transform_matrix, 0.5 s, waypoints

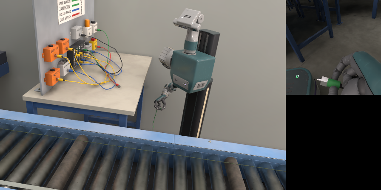R -104 -340 497, 26 65 -72, 93 -38 0, 2, tips 16 35 105, 20 58 108, 6 45 62, -10 43 56, -22 41 51. Base. Camera 1139 989 1486, -56 -71 -43, -81 58 9
matrix: 0.272 0.926 0.260 -0.104 0.661 -0.376 0.649 -0.340 0.699 -0.004 -0.715 0.497; gripper: 0.002; thumb: 0.016 0.035 0.105; index: 0.020 0.058 0.108; middle: 0.006 0.045 0.062; ring: -0.010 0.043 0.056; little: -0.022 0.041 0.051
base: 0.000 0.000 0.000

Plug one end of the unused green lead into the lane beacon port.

matrix: 0.272 0.926 0.260 -0.104 0.662 -0.377 0.648 -0.340 0.699 -0.004 -0.716 0.537; gripper: 0.000; thumb: 0.019 0.049 0.099; index: 0.021 0.044 0.100; middle: 0.007 0.045 0.063
